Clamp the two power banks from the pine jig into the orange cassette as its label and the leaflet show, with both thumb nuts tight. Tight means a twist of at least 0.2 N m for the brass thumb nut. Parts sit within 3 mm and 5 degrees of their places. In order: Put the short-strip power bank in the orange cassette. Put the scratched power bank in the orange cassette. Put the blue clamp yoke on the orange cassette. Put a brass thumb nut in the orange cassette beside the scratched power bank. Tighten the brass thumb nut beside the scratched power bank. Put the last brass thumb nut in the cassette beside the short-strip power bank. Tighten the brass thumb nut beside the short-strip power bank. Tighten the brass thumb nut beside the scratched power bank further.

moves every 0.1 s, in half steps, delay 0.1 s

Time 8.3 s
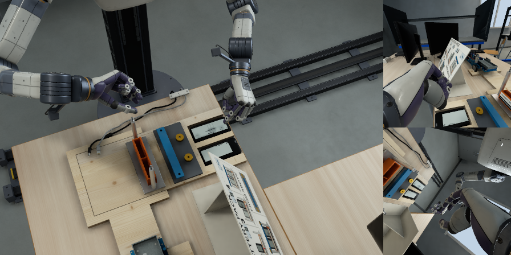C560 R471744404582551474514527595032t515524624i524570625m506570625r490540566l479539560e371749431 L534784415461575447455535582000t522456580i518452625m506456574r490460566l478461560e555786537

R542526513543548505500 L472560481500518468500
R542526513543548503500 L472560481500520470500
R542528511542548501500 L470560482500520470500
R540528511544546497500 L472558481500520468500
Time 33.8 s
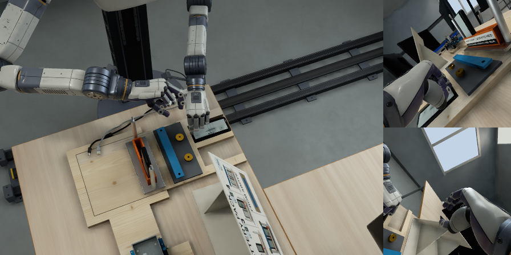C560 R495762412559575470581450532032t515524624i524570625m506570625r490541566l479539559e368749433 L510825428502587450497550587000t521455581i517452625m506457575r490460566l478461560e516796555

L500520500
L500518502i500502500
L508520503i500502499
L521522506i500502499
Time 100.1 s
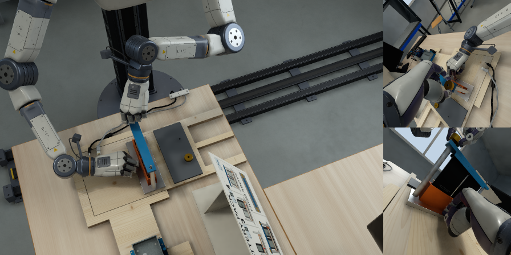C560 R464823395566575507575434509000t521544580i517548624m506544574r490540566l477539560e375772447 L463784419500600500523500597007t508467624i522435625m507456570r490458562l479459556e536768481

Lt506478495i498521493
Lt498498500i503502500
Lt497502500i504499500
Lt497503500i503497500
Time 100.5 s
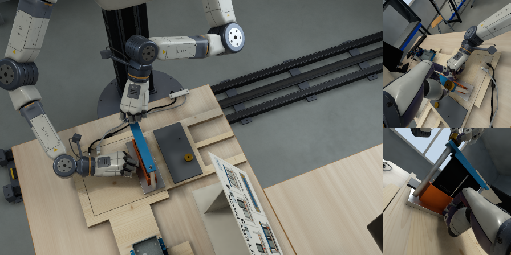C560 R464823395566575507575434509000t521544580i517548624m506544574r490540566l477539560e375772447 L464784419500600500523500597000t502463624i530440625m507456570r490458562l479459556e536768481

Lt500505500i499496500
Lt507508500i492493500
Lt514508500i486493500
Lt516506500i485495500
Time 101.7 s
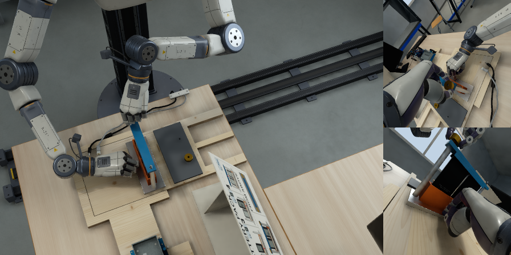C560 R464823395566575507575434509000t521544580i517548624m506544574r490540566l477539560e375772447 L463784419500600500523500597009t514469624i516433625m507456570r490458562l479459556e536768481

Lt500479494i503521493
Lt501478495i502521493
Lt502478495i500521493
Lt504478495i498521493
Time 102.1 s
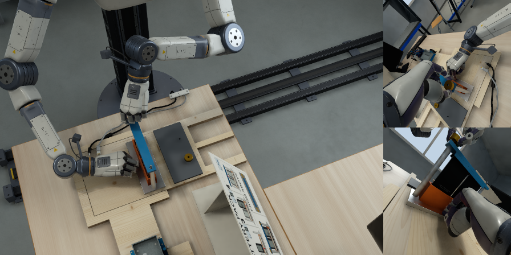C560 R464823395566575507575434509000t521544580i517548624m506544574r490540566l477539560e375772447 L463784419500600500523500597006t507467624i524435625m507456570r490458562l479459556e536768481

Lt497497500i504504500
Lt496500500i504501500
Lt496502500i505499500
Lt498503500i501497499
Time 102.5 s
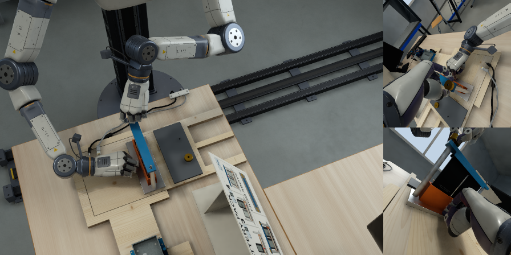C560 R464823395566575507575434509000t521544580i517548624m506544574r490540566l477539560e375772447 L464784419500600500523500597003t502465624i530438625m507456570r490458562l479459556e536768481

Lt505507500i496494499
Lt512508500i488492500
Lt516507500i485494500
Lt513502500i488499500
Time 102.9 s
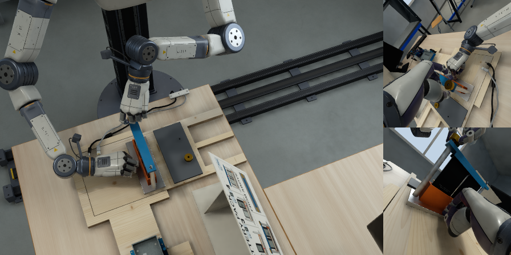C560 R464823395566575507575434509000t521544580i517548624m506544574r490540566l477539560e375772447 L464784419500600500523500597011t505470624i527432625m507456570r490458562l479459556e536768481

Lt507493499i495508499
Lt503483496i501517497
Lt501479494i503521494
Lt496482494i503520494
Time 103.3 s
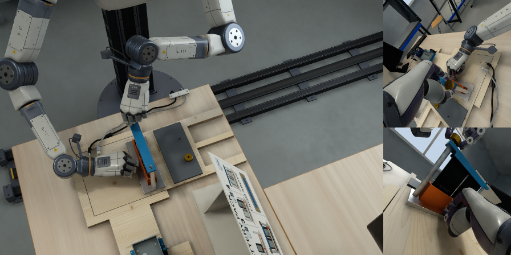C560 R464823395566575507575434509000t521544580i517548624m506544574r490540566l477539560e375772447 L464784419500600500523500597010t518469624i515433625m507456570r490458562l479459556e536768481

Lt496482494
Lt496481494i504521493
Lt498480494i504521493
Lt499479494i504521493
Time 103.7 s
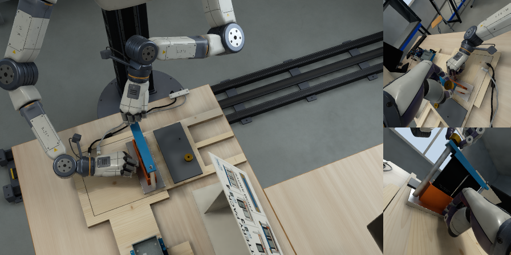C560 R464823395566575507575434509000t521544580i517548624m506544574r490540566l477539560e375772447 L463784419500600500523500597009t513469624i517433625m507456570r490458562l479459556e536768481

Lt501478494i503521493
Lt502478495i501521493
Lt504478495i498521493
Lt506479495i496521493
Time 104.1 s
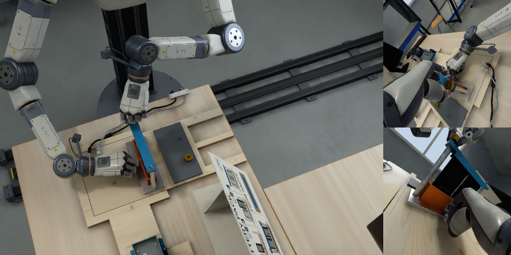C560 R464823395566575507575434509000t521544580i517548624m506544574r490540566l477539560e375772447 L464784419500600500523500597005t506466624i526437625m507456570r490458562l479459556e536768481

Lt497499500i504502500
Lt496502500i506500500
Lt497503500i504498499
Lt501505500i498495500
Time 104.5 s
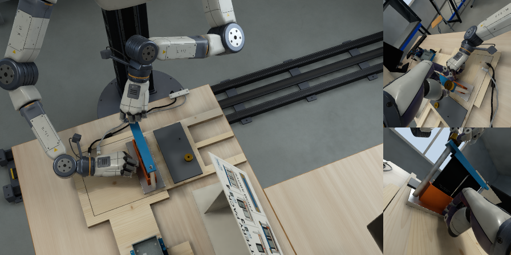C560 R464823395566575507575434509000t521544580i517548624m506544574r490540566l477539560e375772447 L464784419500600500523500597003t500465624i531438625m507456570r490458562l479459556e536768481

Lt509508500i491492500
Lt515508500i485493500
Lt515505500i486496500
Lt509497499i492504499
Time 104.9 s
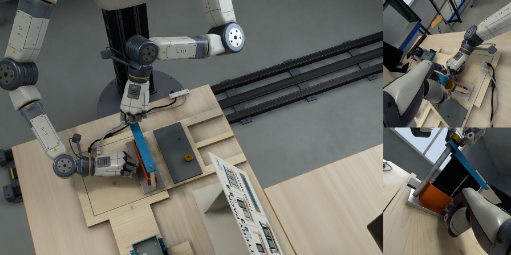C560 R464823395566575507575434509000t521544580i517548624m506544574r490540566l477539560e375772447 L464784419500600500523500597014t509472624i523431625m507456570r490458562l479459556e536768481

Lt504487497i499513497
Lt501480495i502520495
Lt497482495i503521494
Lt496482495
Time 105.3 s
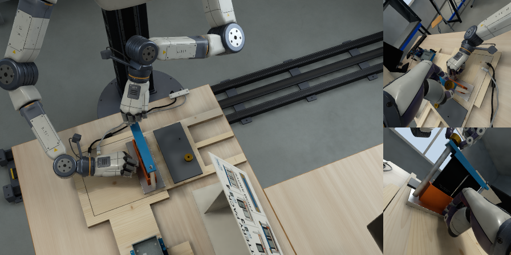C560 R464823395566575507575434509000t521544580i517548624m506544574r490540566l477539560e375772447 L464784419500600500523500597010t517469623i515433625m507456570r490458562l479459556e536768481

Li504520494
Lt498480494i505521493
Lt499479494i505521493
Lt500478494
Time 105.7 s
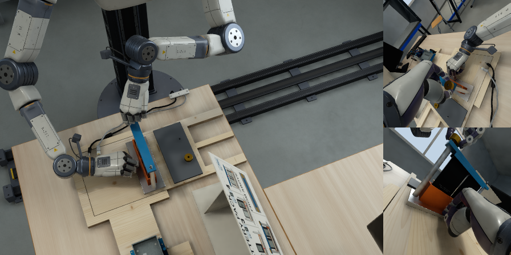C560 R464823395566575507575434509000t521544580i517548624m506544574r490540566l477539560e375772447 L463784419500600500523500597009t512469624i517434625m507456570r490458562l479459556e536768481

Lt502478495i501521493
Lt504478495i500521493
Lt505478495i498521493
Lt497498500i503503500
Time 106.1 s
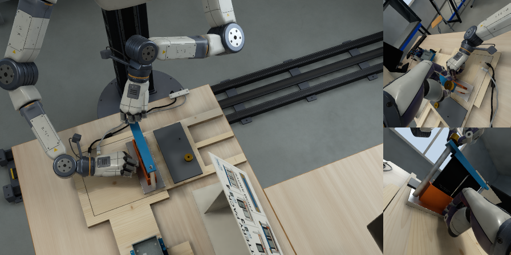C560 R464823395566575507575434509000t521544580i517548624m506544574r490540566l477539560e375772447 L463784419500600500523500597004t505465624i526437625m507456570r490458562l479459556e536768481

Lt497501500i504500500
Lt496503500i505499500
Lt499504500i501497500
Lt506507500i494494500
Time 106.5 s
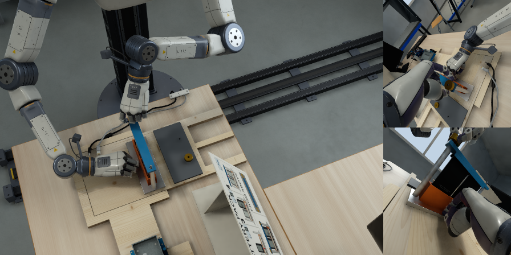C560 R464823395566575507575434509000t521544580i517548624m506544574r490540566l477539560e375772447 L464784419500600500523500597003t500465624i531438625m507456570r490458562l479459556e536768481

Lt514508500i487493500
Lt516506500i484494500
Lt511501499i489500499
Lt505491498i496509498
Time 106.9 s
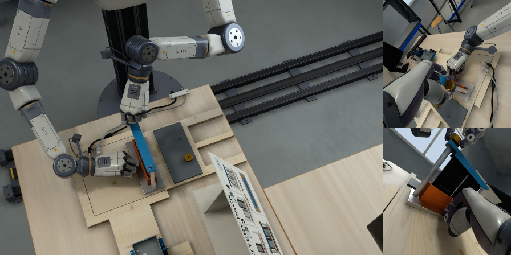C560 R464823395566575507575434509000t521544580i517548624m506544574r490540566l477539560e375772447 L464784419500600500523500597015t512473624i520430625m507456570r490458562l479459556e536768481

Lt502482496i502518496
Lt501480495i503521495
Lt497482495i504521494
hold
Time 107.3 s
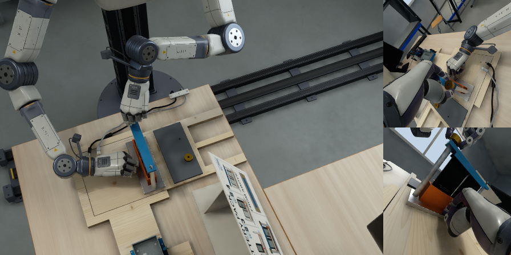C560 R464823395566575507575434509000t521544580i517548624m506544574r490540566l477539560e375772447 L464784419500600500523500597010t517469624i515433625m507456570r490458562l479459556e536768481

Lt496481494i504521493
Lt498480494i503521493
L502504496t500479494i503521493
Lt502478495i503521493
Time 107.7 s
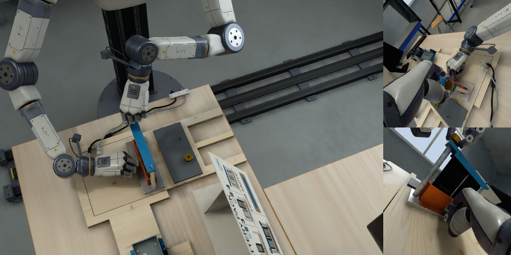C560 R464823395566575507575434509000t521544580i517548624m506544574r490540566l477539560e375772447 L463784419500600500523500597009t511468624i519434625m507456570r490458562l479459556e536768481

Lt503478495i501522493
Lt505478495
Lt507479495i496520493
Lt497500500i504501499
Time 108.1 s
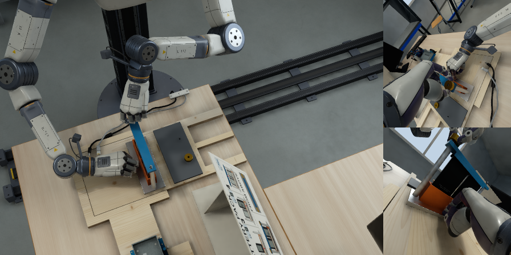C560 R464823395566575507575434509000t521544580i517548624m506544574r490540566l477539560e375772447 L464784419500600500523500597003t504464624i527438625m507456570r490458562l479459556e536768481

Lt495502500i505499499
Lt497504500i503497500
Lt503506500i497494500
Lt511508500i490492500
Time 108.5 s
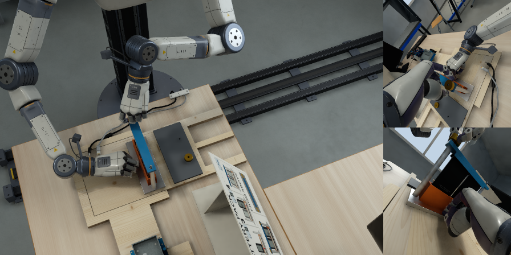C560 R464823395566575507575434509000t521544580i517548624m506544574r490540566l477539560e375772447 L464784419500600500523500597004t499465624i532437625m507456570r490458562l479459556e536768481

Lt516507500i485494500
Lt514504500i487498500
Lt508495499i493506499
Lt503485497i499515497
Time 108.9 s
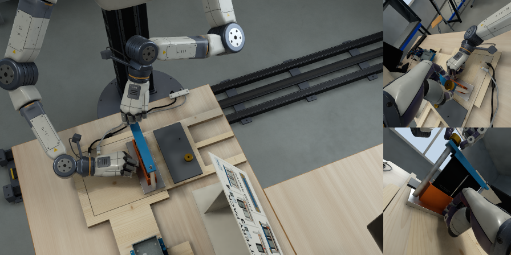C560 R464823395566575507575434509000t521544580i517548624m506544574r490540566l477539560e375772447 L464784419500600500523500597016t515473624i517430625m507456570r490458562l479459556e536768481

Lt501479495i503521495
Lt497482495i504520495
Lt496482494i504520494
Lt497481494
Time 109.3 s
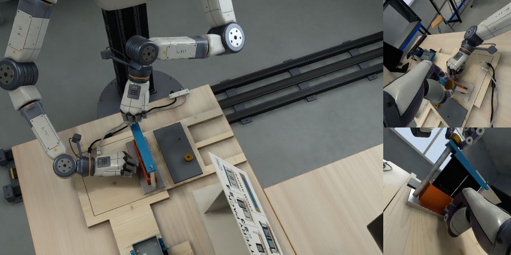C560 R464823395566575507575434509000t521544580i517548624m506544574r490540566l477539560e375772447 L464784419500600500523500597010t517469624i516433625m507456570r490458562l479459556e536768481

Lt498480494i503521493
Lt500479494i504521493
Lt500478494
Lt502478495i501521493
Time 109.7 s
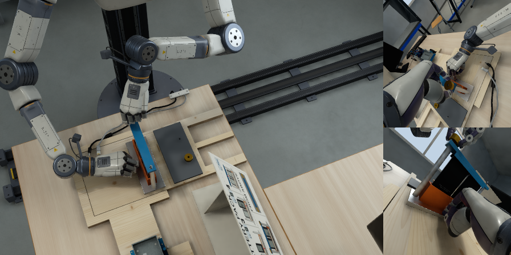C560 R464823395566575507575434509000t521544580i517548624m506544574r490540566l477539560e375772447 L463784419500600500523500597008t510468624i520434625m507456570r490458562l479459556e536768481

Lt504478495i498521493
Li497521493
Lt498498500i504503500
Lt496501500i505500499
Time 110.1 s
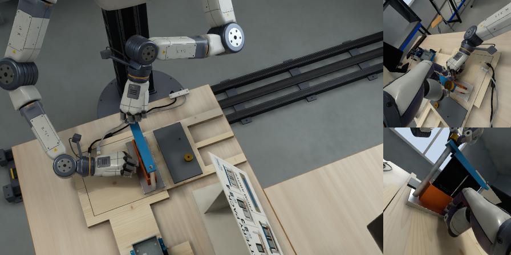C560 R464823395566575507575434509000t521544580i517548624m506544574r490540566l477539560e375772447 L463784419500600500523500597002t503464624i527438625m507456570r490458562l479459556e536768481

Lt496503500i504498499
Lt500505500i499496500
Lt508508500i492493500
Lt515508500i486492500
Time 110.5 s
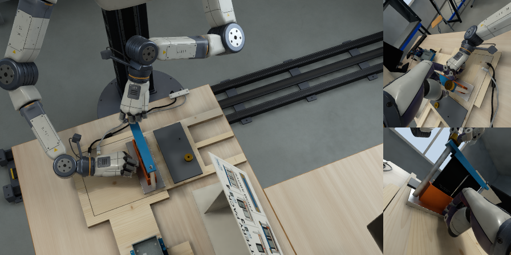C560 R464823395566575507575434509000t521544580i517548624m506544574r490540566l477539560e375772447 L464784419500600500523500597005t499466624i532437625m507456570r490458562l479459556e536768481

Lt516506500i485495500
Lt510499500i491502500
Lt505489498i498512498
Lt501480495i502520495
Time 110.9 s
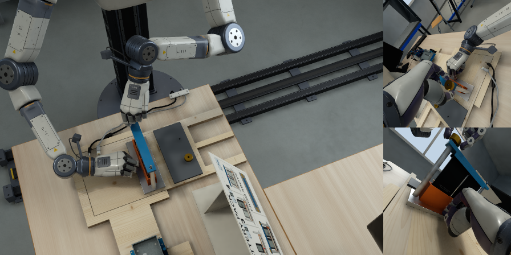C560 R464823395566575507575434509000t521544580i517548624m506544574r490540566l477539560e375772447 L464784419500600500523500597016t516473624i515430625m507456570r490458562l479459556e536768481

Lt497481494i503521494
hold
Lt496481494i504520493
Li505520493
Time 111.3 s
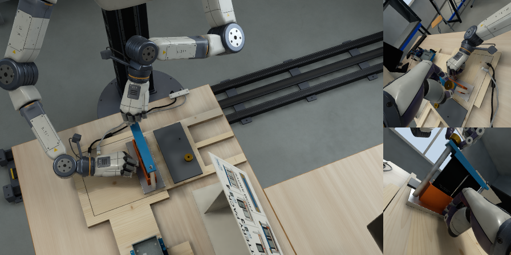C560 R464823395566575507575434509000t521544580i517548624m506544574r490540566l477539560e375772447 L464784419500600500523500597010t515469624i515433625m507456570r490458562l479459556e536768481

Lt499479494i505521493
Lt500478494
Lt502478495i501521493
Lt504478495i500521493
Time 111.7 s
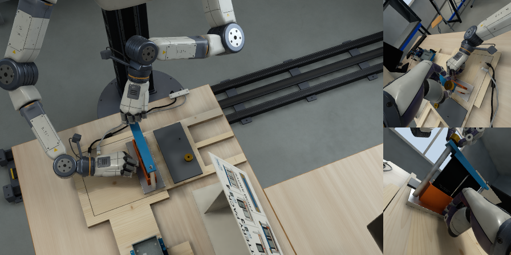C560 R464823395566575507575434509000t521544580i517548624m506544574r490540566l477539560e375772447 L463784419500600500523500597007t508468624i522435625m507456570r490458562l479459556e536768481

Lt505478495i499521493
Lt497497500i504504500
Lt496500500i503500500
Lt496503500i504498500
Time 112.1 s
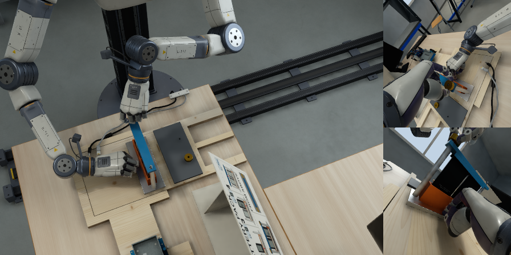C560 R464823395566575507575434509000t521544580i517548624m506544574r490540566l477539560e375772447 L464784419500600500523500597002t502464624i530439625m507456570r490458562l479459556e536768481

Lt498503500i501497500
Lt505507500i496494500
Lt512508500i488493500
Lt517507500i485494500
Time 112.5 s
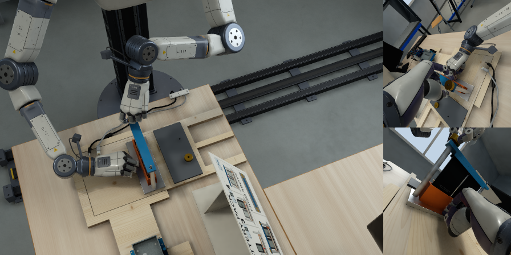C560 R464823395566575507575434509000t521544580i517548624m506544574r490540566l477539560e375772447 L464784419500600500523500597007t500467624i531435625m507456570r490458562l479459556e536768481

Lt513502500i488499500
Lt507493498i495507498
Lt502483496i500517496
Lt501480494i503521494
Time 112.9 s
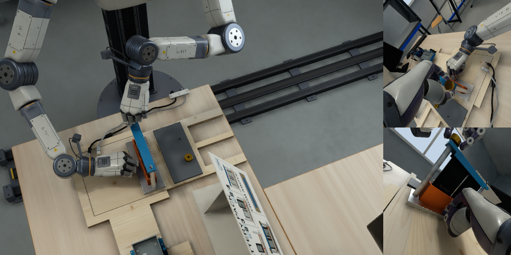C560 R464823395566575507575434509000t521544580i517548624m506544574r490540566l477539560e375772447 L464784419500600500523500597013t517471624i515431625m507456570r490458562l479459556e536768481

Lt496482495
Lt496482495i504520494
Lt496481494
Lt498480494i504521493
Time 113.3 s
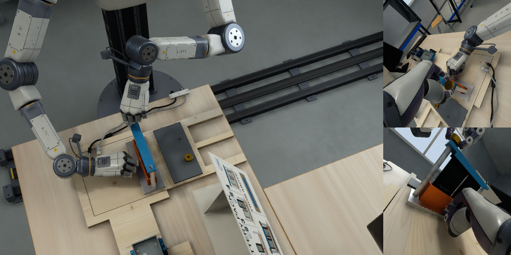C560 R464823395566575507575434509000t521544580i517548624m506544574r490540566l477539560e375772447 L464784419500600500523500597010t514469624i516433625m507456570r490458562l479459556e536768481

Lt500479494
Lt501478494i503521493
Lt503478495i501521493
Lt504478495i499521493
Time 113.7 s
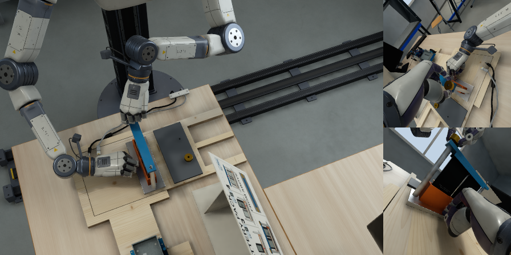C560 R464823395566575507575434509000t521544580i517548624m506544574r490540566l477539560e375772447 L463784419500600500523500597007t508467624i523435625m507456570r490458562l479459556e536768481

Lt506479495i496521493
Lt497499500i503502500
Lt496502500i505499500
Lt497503501i504497500
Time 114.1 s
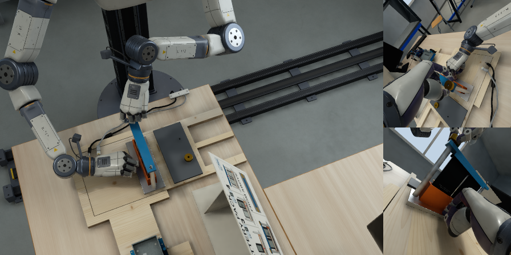C560 R464823395566575507575434509000t521544580i517548624m506544574r490540566l477539560e375772447 L464784419500600500523500597001t502463624i529439625m507456570r490458562l479459556e536768481

Lt501506500i498495499
Lt509508500i490493500
Lt515507500i485493500
Lt515505500i486496500
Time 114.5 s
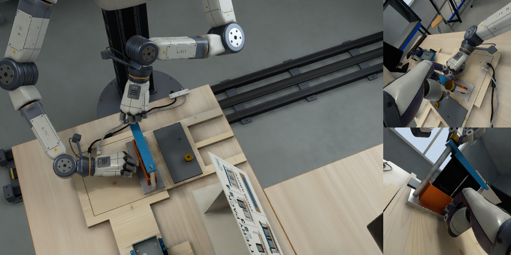C560 R464823395566575507575434509000t521544580i517548624m506544574r490540566l477539560e375772447 L464784419500600500523500597010t503469624i528434625m507456570r490458562l479459556e536768481

Lt510497499i493503499
Lt504487497i499513498
Lt501480495i502520496
Lt496482495i503521495
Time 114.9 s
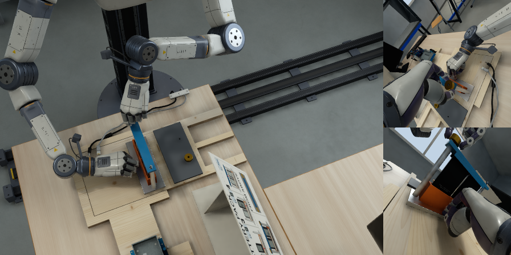C560 R464823395566575507575434509000t521544580i517548624m506544574r490540566l477539560e375772447 L464784419500600500523500597011t518470624i515432625m507456570r490458562l479459556e536768481

Lt496482495i503520494
Lt496481494i504520493
Lt498480494i504521493
Lt499479494i504521493
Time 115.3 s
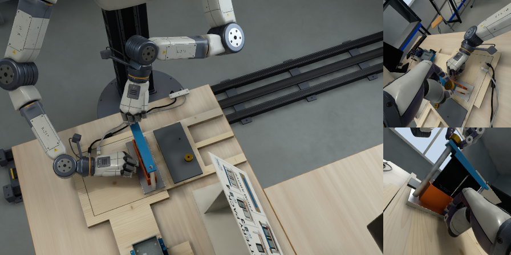C560 R464823395566575507575434509000t521544580i517548624m506544574r490540566l477539560e375772447 L463784419500600500523500597009t513469624i516434625m507456570r490458562l479459556e536768481

Lt500478494i503521493
Lt502478495i502521493
Lt503477495i500521493
Li498521493
